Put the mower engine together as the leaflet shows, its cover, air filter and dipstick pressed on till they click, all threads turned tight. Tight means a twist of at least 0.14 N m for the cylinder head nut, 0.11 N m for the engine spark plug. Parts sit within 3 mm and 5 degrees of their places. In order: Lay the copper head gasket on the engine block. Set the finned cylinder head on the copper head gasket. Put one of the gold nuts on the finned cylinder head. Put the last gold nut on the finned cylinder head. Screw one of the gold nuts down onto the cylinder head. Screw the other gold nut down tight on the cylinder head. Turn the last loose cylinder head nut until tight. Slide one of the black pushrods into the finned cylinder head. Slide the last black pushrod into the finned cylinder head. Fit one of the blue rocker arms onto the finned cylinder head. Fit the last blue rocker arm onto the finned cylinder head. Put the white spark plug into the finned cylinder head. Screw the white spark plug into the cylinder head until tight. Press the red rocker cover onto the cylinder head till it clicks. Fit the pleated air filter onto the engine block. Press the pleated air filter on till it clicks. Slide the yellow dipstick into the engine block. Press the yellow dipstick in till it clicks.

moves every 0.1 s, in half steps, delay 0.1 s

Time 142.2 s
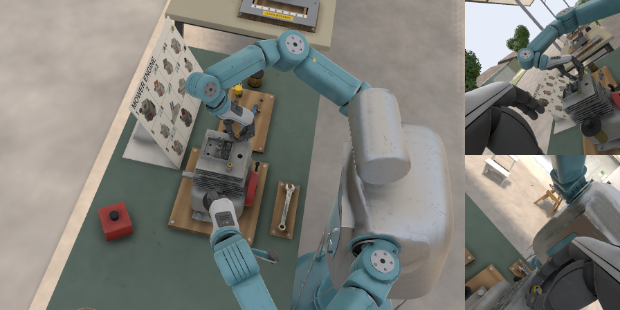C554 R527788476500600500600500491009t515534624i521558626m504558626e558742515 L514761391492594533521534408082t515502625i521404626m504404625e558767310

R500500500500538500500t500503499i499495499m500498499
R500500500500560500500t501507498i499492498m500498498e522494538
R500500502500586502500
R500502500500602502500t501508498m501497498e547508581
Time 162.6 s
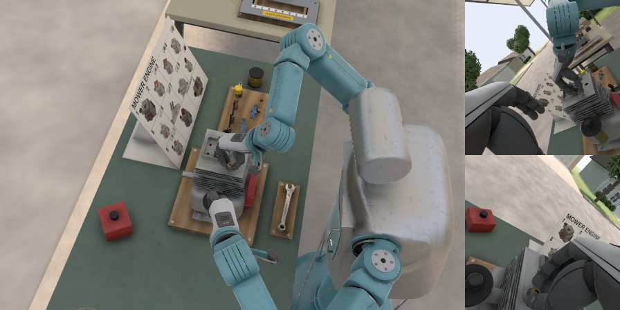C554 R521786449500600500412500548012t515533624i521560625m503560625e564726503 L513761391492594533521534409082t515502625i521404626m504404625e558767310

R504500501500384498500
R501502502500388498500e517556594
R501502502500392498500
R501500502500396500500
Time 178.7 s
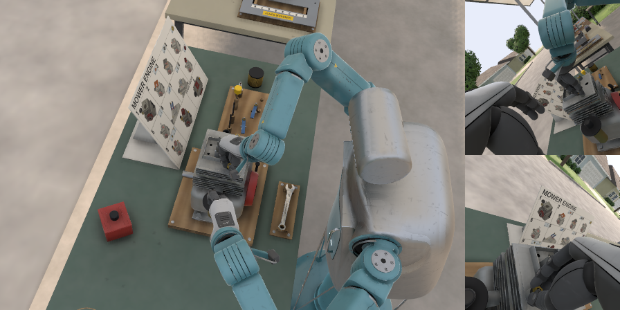C554 R521788449500600500454500589005t514536625i521555625m504558626e565723490 L514761391492594533521534408082t515502625i521404626m504404625e558767310

R500502502500596500500e479536452
R502500500502572500500e502504455
R502500500500542502500
R500500500
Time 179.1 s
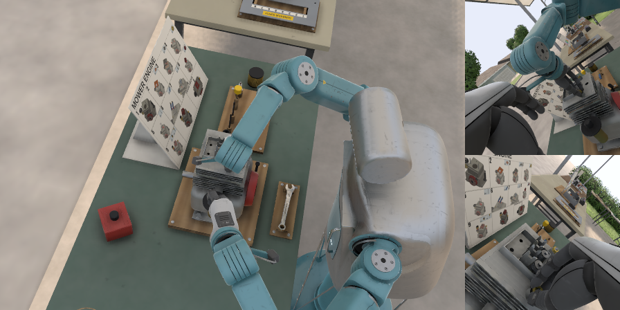C554 R521788449500600501524499597005t514536625i521555625m504559626e559732480 L513761391492594533521534408082t515502625i521404626m504404625e558766310

hold
hold
R500498500500496500500t502509497i499496498
R502498500500488500500t501504499i500498499m500498499
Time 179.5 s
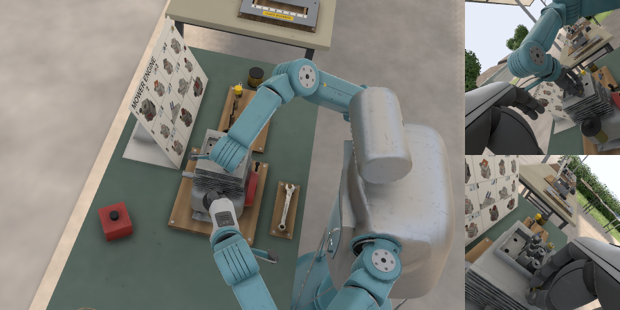C554 R521788449500600500531500595004t515537625i521555625m504558626e559732479 L513761391492594533521534408082t515502625i521404626m504404625e558766310

R502496500500468500500t500499500i500501500m500501500e499498520
R502496500500442500500t500499500m500502500e493504537
R500494500500416500500t499498500i500501500m500502500
R500494498500394500500t499498500i500502500m500503500e526458555
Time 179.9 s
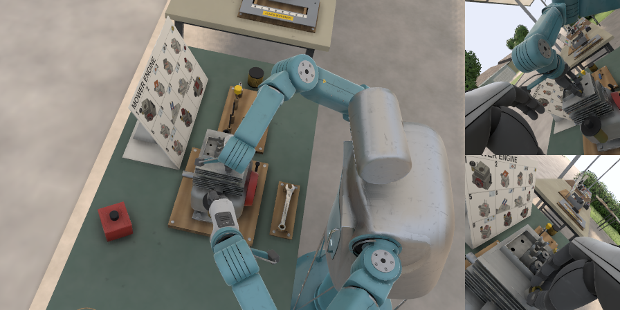C554 R521788449500600500507500600008t515535625i522557626m504559626e558732483 L513761391492594533521534409082t515502625i521404626m504404625e558767310

R502494499500386500500t499497500i500503500m500503500e535452568
R504496499500384498500m500502500
R502500500500384498500i500502500
R502502500500384500500t501500500m500499500
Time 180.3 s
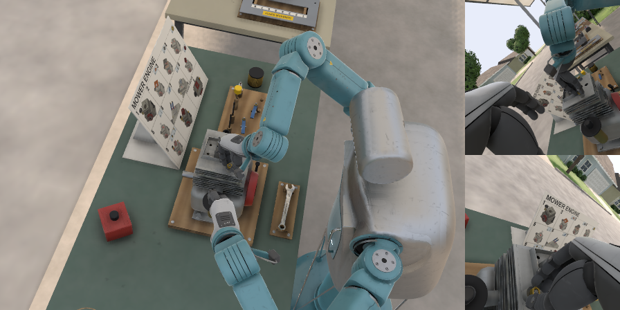C554 R522787449500600500431500572014t514532625i522560626m504562626e563726498 L514760391492594533521534409082t515502625i521404626m504404625e558766310

R504500501500384500500
R502500500500384498500
R501502502500388498500e518558597
R501502504500392498500t500501500
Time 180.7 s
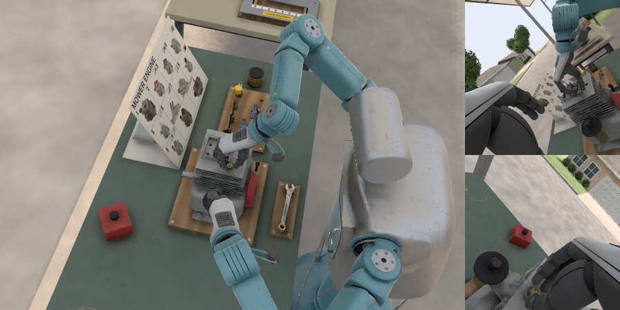C554 R522787449500600501400500493014t515532625i522561626m504561626e566734521 L514760391492594533521534409082t515502625i521404626m504404625e558766310

R500500502500398498500
R498500501499404498500e495558530
R500502502499406498500e489548514
R500500502500402500500
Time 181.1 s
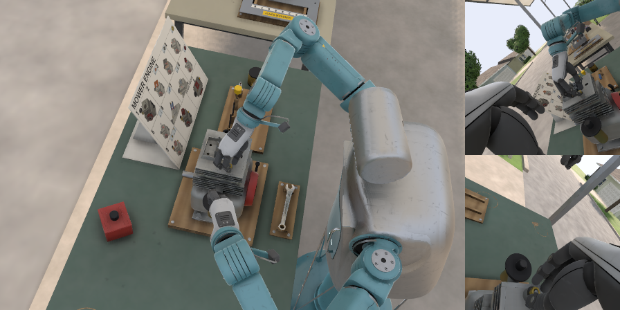C554 R522787449500600501433501426013t515533625i522561626m504561626e567746533 L514761391492594533521534409082t515502625i521404626m504404625e558767310

R500500502500398500500
R498504501500390500500
R498506501500384500500e449532428
R498506500502382500500
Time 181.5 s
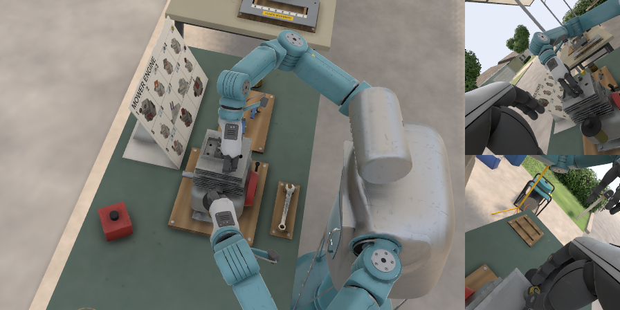C554 R522787450500600500503500400013t515533625i522561626m504561626e560757528 L514761391492594533521534408082t515502625i521404626m504404625e558766310

R500506500501386502500t500500499
R500506500502404500500e468500408
R498504501502428500500e482486428
R500502500502460500500
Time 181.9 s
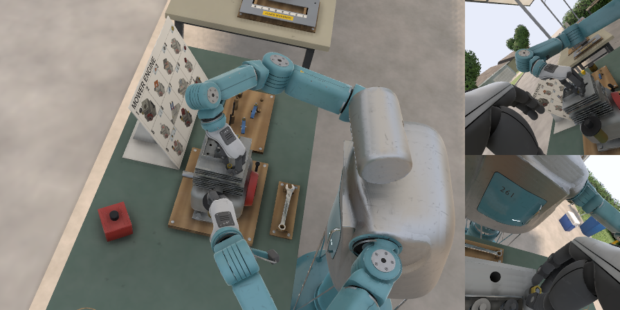C554 R522788450500600499574499433013t515533624i522561626m504561626e551760509 L513761391492594533521534408082t515502625i521404626m504404625e558766310

hold
hold
hold
R500498500502506500500t500502501i499496500m501496500
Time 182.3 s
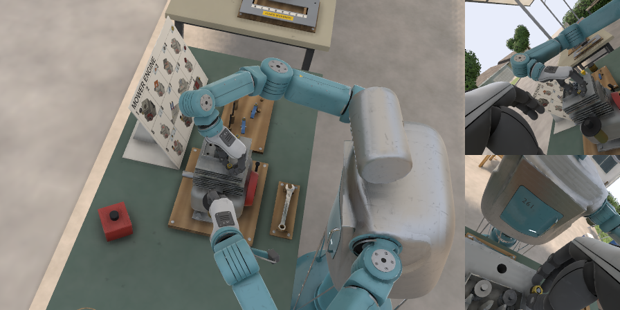C554 R522789450500600500585500447013t515533624i522561626m504561626e550759503 L513761391492594533521534408082t515502625i521404626m504404625e558766310

R500500500502514500500t500504501i499494500m501494500
R500500500500534502500t500505500i500494500m500494500
R500500500500558502500t500503499i500498499m500499499e518498562
R500502502500586500500t500507497i500496498m500498498
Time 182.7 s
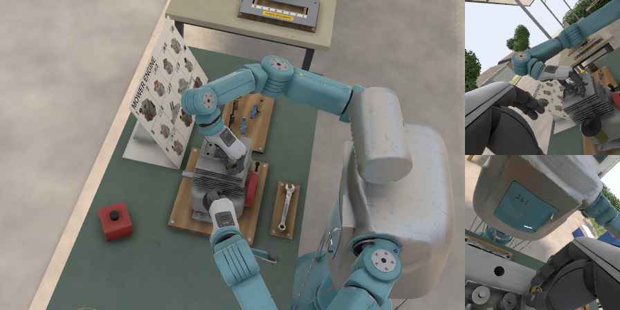C554 R522788450500600500578501437008t515534625i521557626m504557626e550759507 L514761391492594533521534409082t515502625i521404626m504404625e558766310

R500502500500606500500t501510496i499494497m500497497e544490599
R500502500498616500500t501510497i499493498m500496498
R500500500498616501500t502510497i499493498m500495498e555466579
R499500498498608501500e555446556
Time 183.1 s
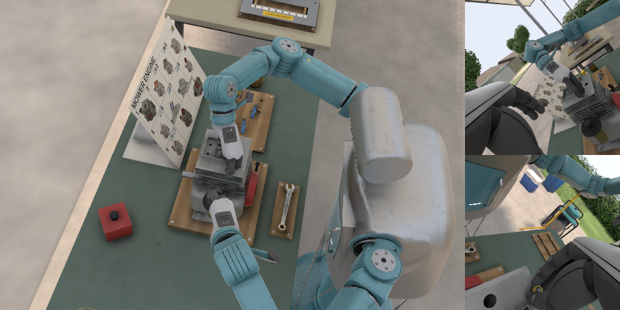C554 R522789450500600501515501401006t515536624i521557625m504558625e559756526 L514761391492594533521534409082t515502625i521404626m504404625e558766310

R499500498498602500500
R498500500498598500500e541428510
R498500500498596501500
R500500498500596500500
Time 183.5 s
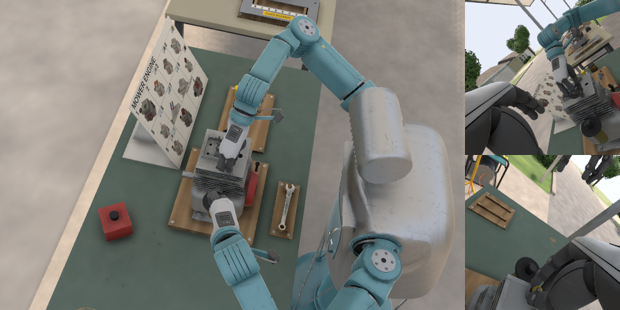C554 R522789449500600501442501419006t515536624i521556626m504557625e569743533 L514761391492594533521534408082t515502625i521404626m504404625e558767310

R499500498500600500500e509428447
R498500500500604500500
R498500500498610500500e495438408
R498500500498616501500
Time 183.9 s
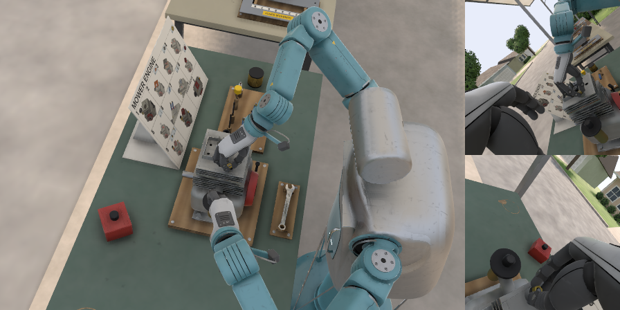C554 R522788449500600501402500479005t515536624i521556626m504557625e571728523 L514760391492594533521534408082t515502625i521404626m504404625e558766310

R498500500500618502500t501507498i500496498m501498499
R498500500500616500500
R498500501500616500500t501508498i499495498m501497499
R498500501500616500500t502510497e465530414
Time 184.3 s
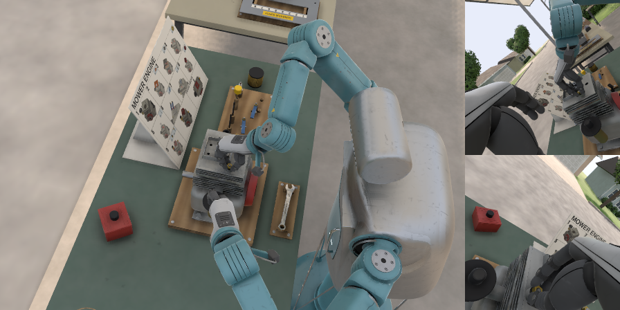C554 R522788449500600500421500561006t515536624i522556625m504558625e568721499 L514761391492594533521534408082t515502625i521404626m504404625e558766310

R498500500500616500500e443570443
R500502502500614500500t502511497m500495498
R501502502500596500500t502510497e480534454
R502502500502574500500i500495498m500494497e502506457
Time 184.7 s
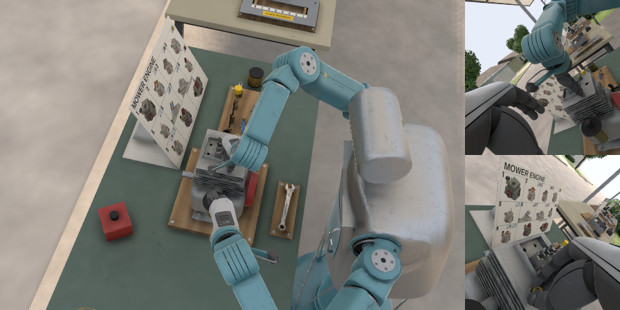C554 R521788449500600500495500600006t515536624i521556625m505559626e559731485 L513761391492594533521534408082t515502625i521404626m504404625e558766310

R500502500500542500500
hold
R500500500498502501500
hold
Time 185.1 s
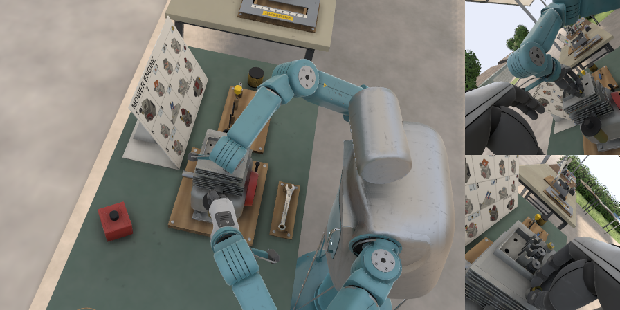C554 R521788450500600501530499595005t516536624i521556625m504558625e559733479 L513761391492594533521534408082t515502625i521404626m504404625e558766310

hold
R500500500500494500500t501508498i499496499m500495499
R500500500500488500500t500503499i500498499m500498499
R500500498500468500500t500499500i500501500m500501500e496502518
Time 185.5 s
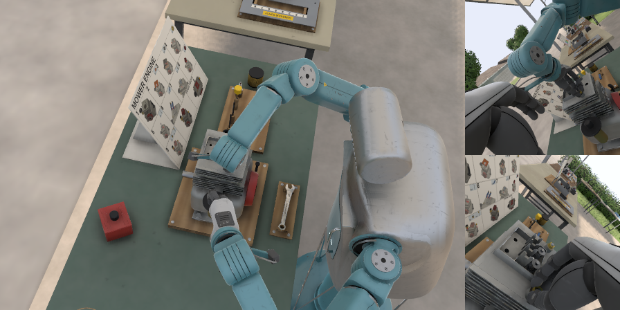C554 R521788449500600500529500596005t516537624i521556625m504558625e559732479 L513761391492594533521534408082t515502625i521404626m504404625e558766310

R500498498500444498500t500499500m500502500e492508535
R500498500500416500500t500498500i500501500m500502500
R500498498500394502500t500497500i500502500m500503500e525460557
R502496499500384500500t499494500i500505500m500505500e533454567
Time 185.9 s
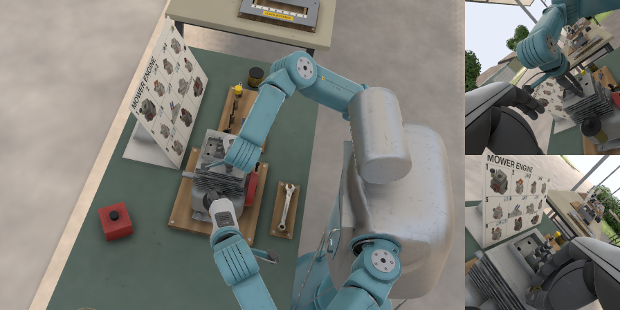C554 R521788449500600500489500599009t516535624i521558625m504560626e558732486 L513761391492594533521534408082t515502625i521404626m504404625e558767310

R504496501500384498500t499494500i500506500m500505500
R502500500500384498500i500505500
R502502500500384500500
R502502500500384500500
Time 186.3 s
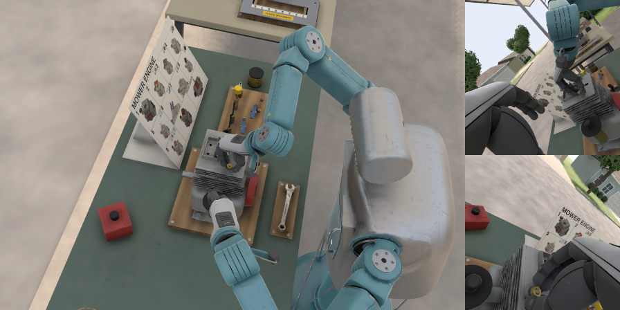C554 R522788449500600500417500555020t515529624i521564625m504564625e564727504 L514761391492594533521534409082t515502625i521404626m504404625e558766310

R503500503500384498500
R501500502500388498500e519556595
R500502502499394498500
R501502502499398498500
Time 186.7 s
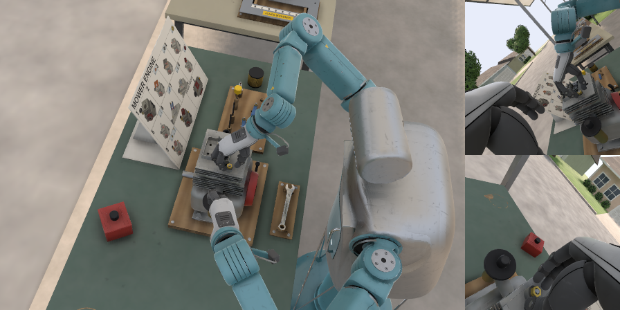C554 R522788449500600501404500473022t515528624i521565625m504565626e567737526 L514761391492594533521534409082t515502625i521404626m504404625e558766310

R499500504500400500500
R498500501500400500500e475582511
R498502501500394500500e457594484
R499504504500388498500
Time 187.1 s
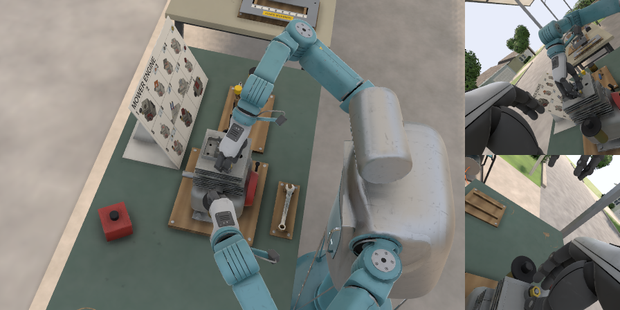C554 R522787449500600500449500414022t515528624i521565625m504565626e565752534 L514761391492594533521534408082t515502625i521404626m504404625e558766310

R500502502500384500500
R498502500501382502500
R496506501502382500500e455496403
R494506501502390500500t493499500
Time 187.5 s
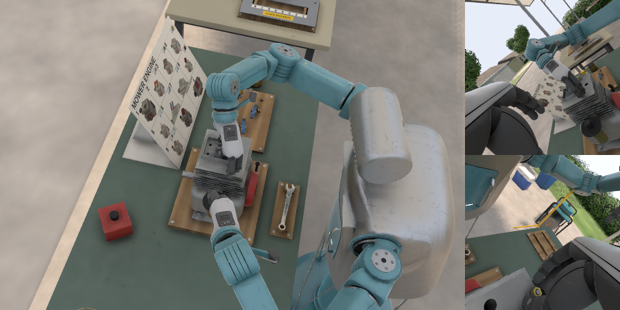C554 R523788450500600500531500405021t521529624i521565625m504565626e555764522 L514760391492594533521534408082t515502625i521404626m504404625e558766310

R494506501502410500500t492497501e477474414
R498504501502438500500t496497501e488468440
R500498500501470502500t500499500
R500500500
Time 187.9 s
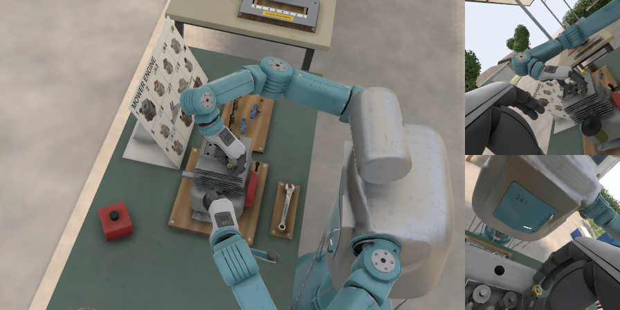C554 R522789450501600499583499444022t513528625i521565625m504565626e550759505 L513761391492594533521534408082t515502625i521404626m504404625e558766310

hold
R500500500502500500500t501500500
hold
R500500500
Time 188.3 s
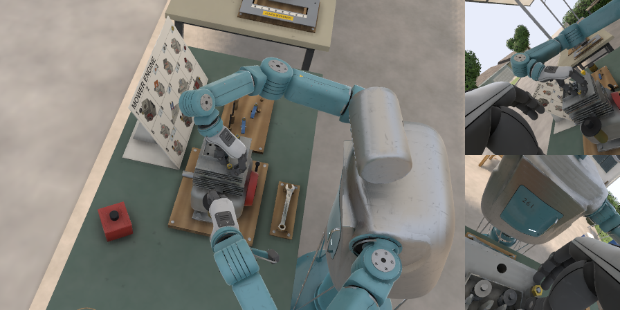C554 R522788450500600500585500447022t515528624i521565625m504565626e550759504 L513761391492594533521534408082t515502625i521404626m504404625e558766310

Rt500505500i500496500m500495500
Ri500495500
R500500500500502500500t500505500i500495500m500494500
R500500500500504500500t500505500i500495500m500494500
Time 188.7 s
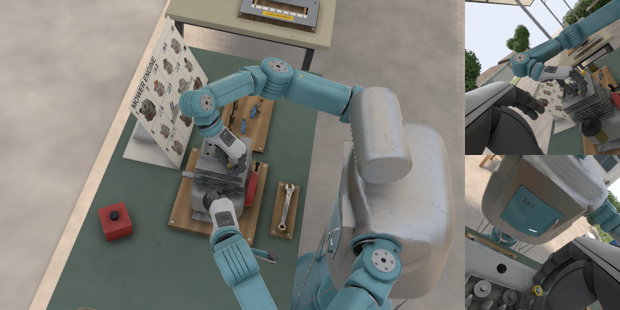C554 R522788450500600500585500447015t515531624i521562625m504562626e550759503 L514761391492594533521534408082t515502625i521404626m504404625e558766310

R500500500500506500500t500504500i500495500m500494500
R500500500500512500500i500495500m500497500
R500500500500524500500i500498499m500498499
R500502500500542500500t501507498i499497498m500498498e512498544
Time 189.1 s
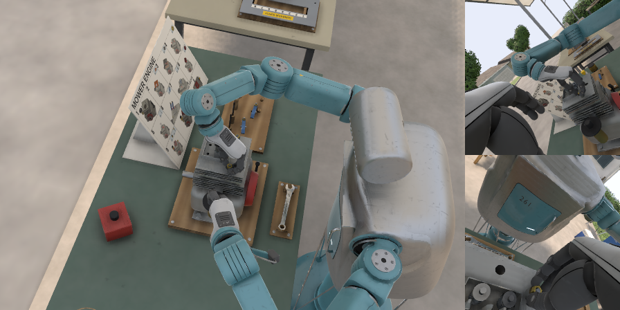C554 R522788450500600500582500443008t515534625i522557626m504557626e550759505 L514761391492594533521534408082t515502625i521404626m504404625e558766310

R500502500500566500500t501511497i499495498m500496498
R500500500500590500500t501511496i499494498
R500500500500608502500e547486595
R500500500500616502500m501495498
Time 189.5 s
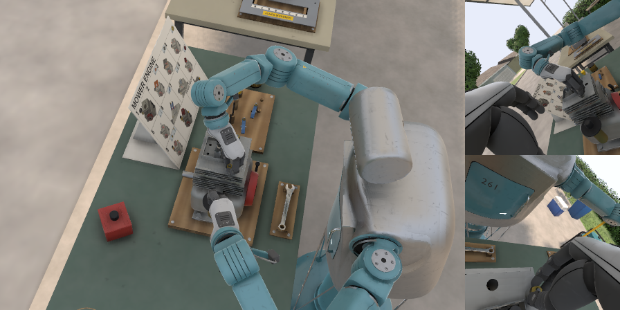C554 R522788450500600501547501412006t515536624i521557625m504558626e554759518 L514761391492594533521534409082t515502625i521404626m504404625e558766310

R500500500498614500500t501509497e556456569
R499500498498604500500e551438545
R499500498498598501500
R498500500500598502500e537426501
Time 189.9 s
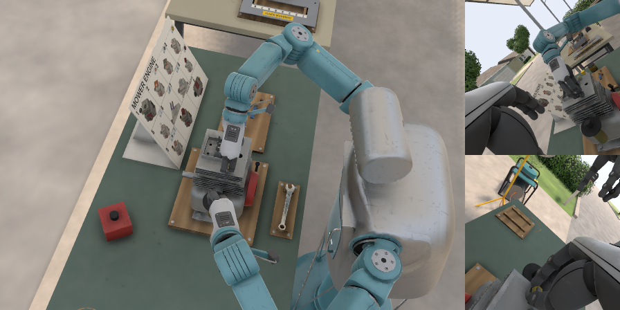C554 R522789450500600501467501406006t515536624i521556625m504558626e566749533 L514761391492594533521534409082t515502625i521404626m504404625e558766310

R498500500500598500500
R499500498498598500500
R498500500498602500500e505428433
R498500500500608500500
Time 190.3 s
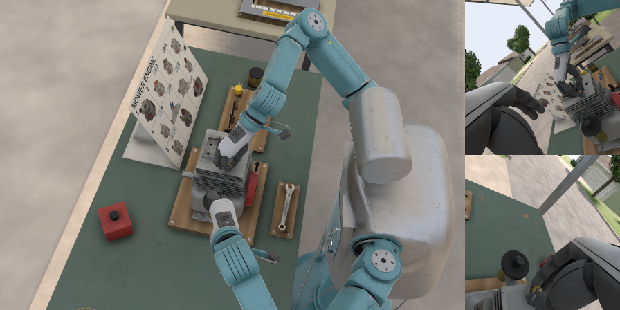C554 R522788449500600501413500451006t515536624i521556625m504558626e571734529 L514761391492594533521534408082t515502625i521404626m504404625e558766310

R498500500500612500500t502508498i500496499
R496500499500614502500t502509497i500495498
R498500500500616502500
R498500500500616500500t502510497
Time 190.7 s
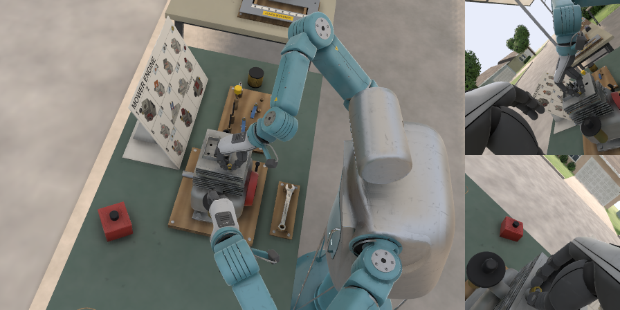C554 R522789449500600500405500531006t515535624i521556625m504557626e569722509 L514761391492594533521534408082t515502625i521404626m504404625e558766310

R498500500500616500500
R498500500500616502500e460542425
R500500502500616502500e444576452
R500502502498606500500e459560455
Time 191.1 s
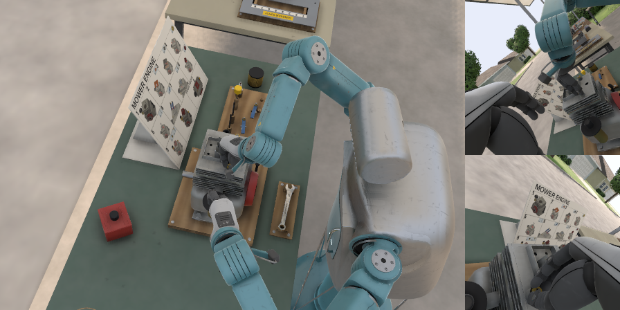C554 R521788449499600500463499593005t515536624i522555625m504558626e563725488 L514761391492594533521534408082t515502625i521404626m504404625e558766310

R500502502500586500500i499497499m500493497e490520455
R500500500500560500500e504500464
R500502500500530500500
hold
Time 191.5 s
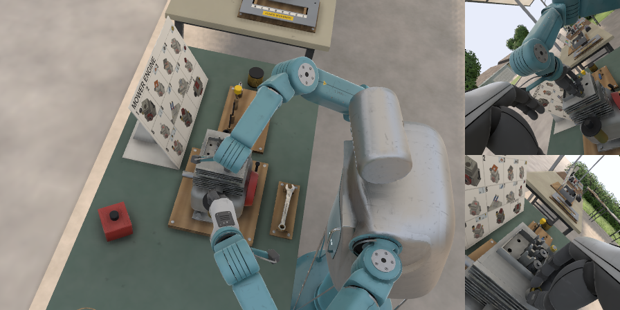C554 R521788449500600501527499596005t516536624i521556625m504558626e559732479 L514760391492594533521534408082t515502625i521404626m504404625e558766310

hold
R500500500498496501500t500507498m500495498
R500498500498488500500t500503499i500498499m500498499
R500498498500468500500t500499500i500501500m500501500e498500518
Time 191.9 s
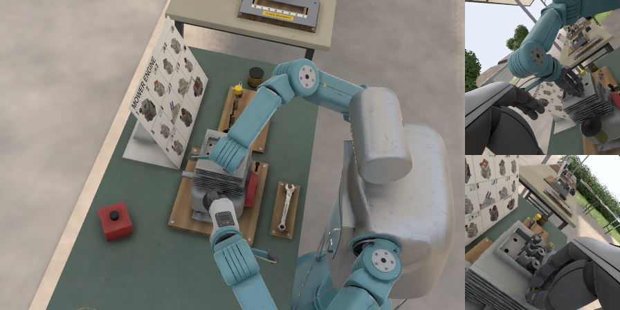C554 R521788450500600500530500596005t516536624i521556625m504557626e559732479 L514761391492594533521534408082t515502625i521404626m504404625e558766310

R500496498500444500500t500499500m500502500e494504535
R500494500500416500500t500498500i500501500m500502500
R500494498500394500500t500498500i500501500m500502500e526458554
R502494499500384500500e535452568
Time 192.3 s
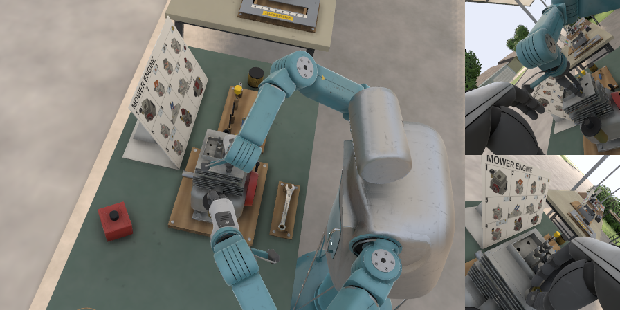C554 R521788449500600500489500599009t516534624i521558625m504559626e558732486 L513761391492594533521534409082t515502625i521404626m504404625e558766310

R504496501500384500500i500501500m500502500
R502500500500384500500t499500500i500501500
R502502500500384498500t499500500i500502500m500500499
R504500501500384498500
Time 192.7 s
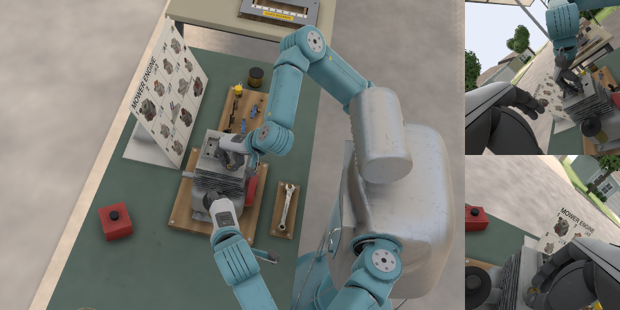C554 R521787449499600500417499555012t516533624i521559625m504561626e564726504 L514761391492594533521534409082t515502625i521404626m504404625e558766310

R504500501500384498500
R501500502500388500500
R500502502500392500500e513562575
R500502502500398498500
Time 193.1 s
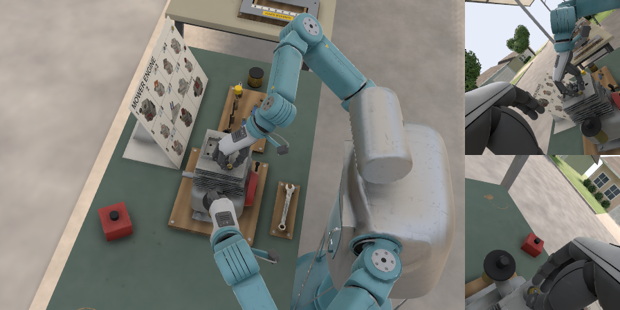C554 R522787449499600501404500473012t515533624i521561625m504561625e567737526 L514761391492594533521534409082t515502625i521404626m504404625e558766310

R500500502500404498500e498554533
R500500502499406498500e487548511
R500500502500402500500
R498502501500398500500
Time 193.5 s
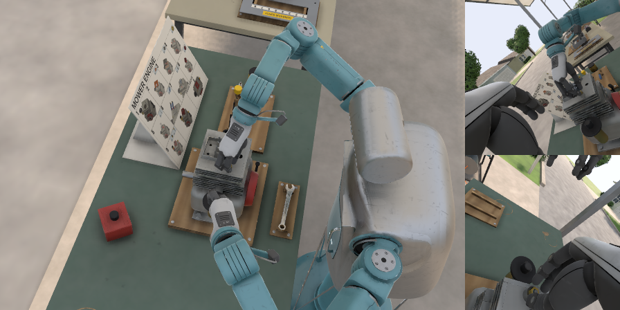C554 R522787449500600500447500415012t515533624i521561625m504561625e567749534 L514760391492594533521534408082t515502625i521404626m504404625e558766310

R498504501500390500500e452544450
R500506502500384500500
R500506502502382500500
R498506500502386500500e456504397
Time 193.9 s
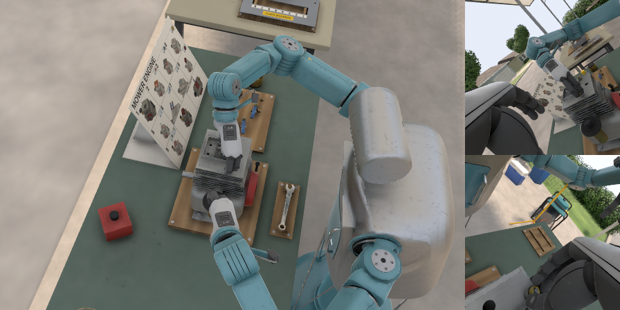C554 R522787450500600500525500403012t515533624i521561625m504561625e557759524 L514761391492594533521534408082t515502625i521404626m504404625e558767310

R498504500502404500500t500499500
R500502500502428500500e482488428
R500504500502460500500
hold
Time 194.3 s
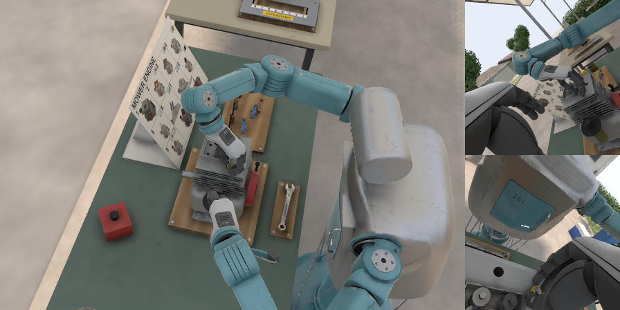C554 R522788450501600499582499442013t515533624i521561625m504561625e550759505 L514761391492594533521534408082t515502625i521404626m504404625e558766310

R500500502501498502500
hold
R500500500t500502500i500498500m500498500
R500500500500506500500t500504500i500496500m500495500
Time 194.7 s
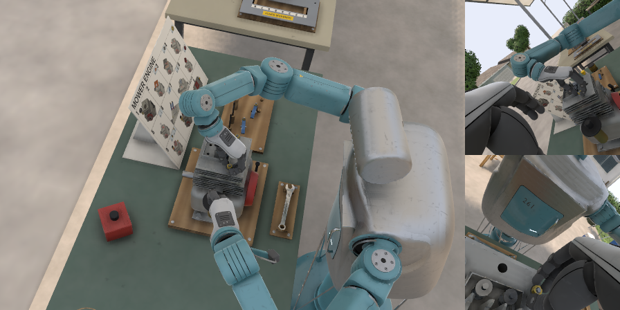C554 R522788450500600500585500448013t515533624i521561625m504561625e550758504 L514760391492594533521534408082t515502625i521404626m504404625e558767310

R500500500500516500500t500504500i500496500
R502500500500536500500t500504500i500499500m500495500
R500500500500558500500t500502499i500499499m501499499e519498560
R500500500500584500500t501507498i499497499m501498499
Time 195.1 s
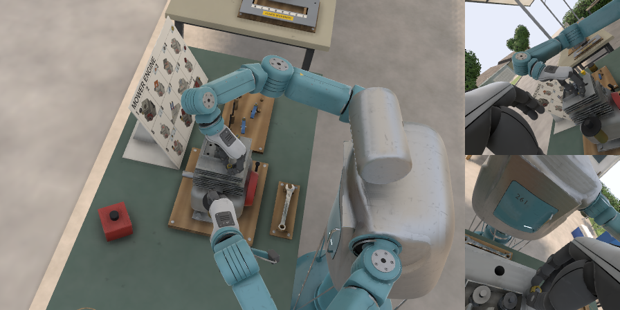C554 R522788450500600500577500436008t515535625i521558625m503558626e550759508 L514761391492594533521534409082t515502625i521404626m504404625e558767310

R502500500500604500500t501510497i499494498m501497498e543490596
R502502500500614500500m500496498
R500502500500616500500t501510497i500494498m500494497e556462577
R500500498498610501500
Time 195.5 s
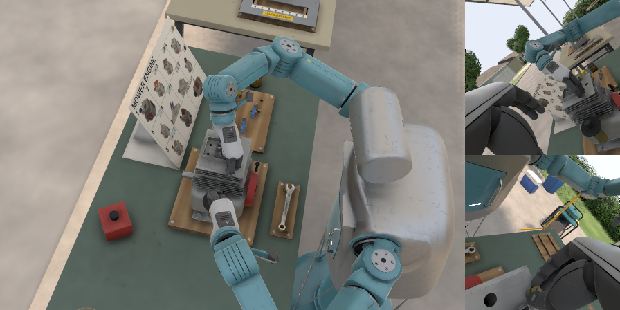C554 R522788450500600501516501401007t515536624i521557625m504559626e559756526 L514761391492594533521534408082t515502625i521404626m504404625e558766310

R498500500498602501500e550430530
R499500498498598501500
R500500498498596500500
R499500498498596500500
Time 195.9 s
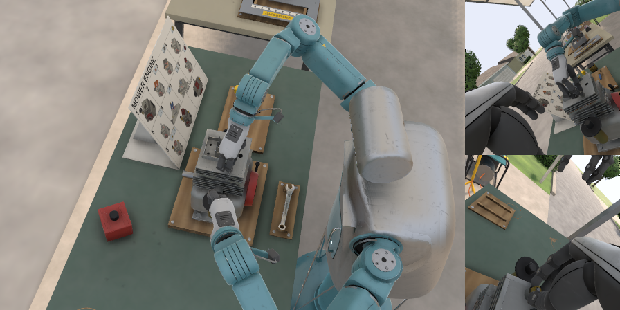C554 R522788449499600501442500419005t515536624i522556625m504557625e569742533 L514760391492594533521534408082t515502625i521404626m504404625e558766310

R499500498500600500500
R499500498500604500500e501430424
R498500500498610500500t503508498i499496499m500496499
R496500499498616500500t503509497
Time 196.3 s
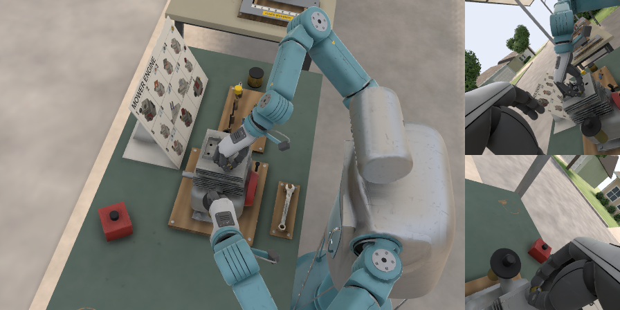C554 R522789449500600501402500479005t514536624i522556625m504557625e571728523 L514761391492594533521534408082t515502625i521404626m504404625e558766310

R496500499500618502500t503508498
R498500500501618502500t502509497
R498502500500616500500t502510496i499495498
R498500500498616500500e467528414
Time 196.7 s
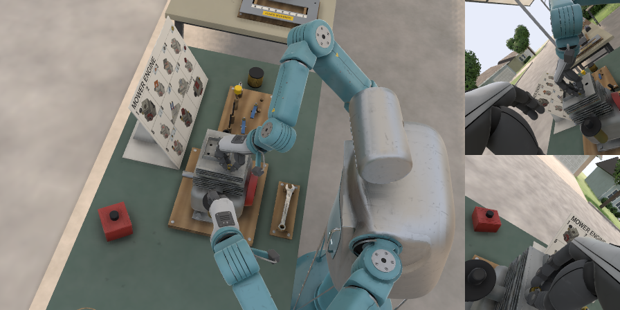C554 R522788449500600500421499561006t515536624i521556625m504557625e568721499 L514761391492594533521534408082t515502625i521404626m504404625e558766310

R498500501500616502500t501510497m501495498e446568442
R500502502500614500500
R500504502500596498500e480536454
R502502500500574500500e500506457
